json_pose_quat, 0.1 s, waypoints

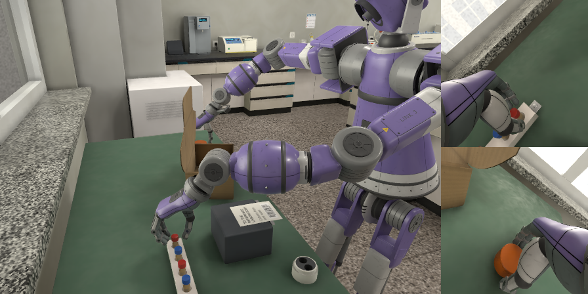R 312 -620 926, 0 0 -100, 99 -15 0, 69, tips 15 5 124, 21 89 126, 4 89 125, -12 90 122. L 625 -42 948, 0 0 -100, -88 47 0, 30, tips 15 -24 124, 21 -69 125, 4 -69 125, -12 -70 122. Base. Camera 808 583 1455, -41 -83 -39, -90 45 -1
{"right": {"position": [0.312, -0.620, 0.926], "rotation": [0.000, -0.757, -0.654, 0.000], "gripper": 0.069, "thumb": [0.015, 0.005, 0.124], "index": [0.021, 0.089, 0.126], "middle": [0.004, 0.089, 0.125], "ring": [-0.012, 0.090, 0.122]}, "left": {"position": [0.625, -0.042, 0.948], "rotation": [0.001, -0.515, 0.857, 0.002], "gripper": 0.030, "thumb": [0.015, -0.024, 0.124], "index": [0.021, -0.069, 0.125], "middle": [0.004, -0.069, 0.125], "ring": [-0.012, -0.070, 0.122]}, "base": [0.000, 0.000, 0.000]}

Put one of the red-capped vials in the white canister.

{"right": {"rotation": [-0.001, -0.755, -0.655, -0.002], "gripper": 0.059, "thumb": [0.015, 0.011, 0.124], "index": [0.021, 0.086, 0.126], "middle": [0.004, 0.084, 0.125], "ring": [-0.012, 0.085, 0.122]}, "left": {"position": [0.624, -0.041, 0.949], "gripper": 0.019, "thumb": [0.015, -0.029, 0.124], "index": [0.021, -0.064, 0.125], "middle": [0.004, -0.064, 0.125], "ring": [-0.012, -0.065, 0.122]}}
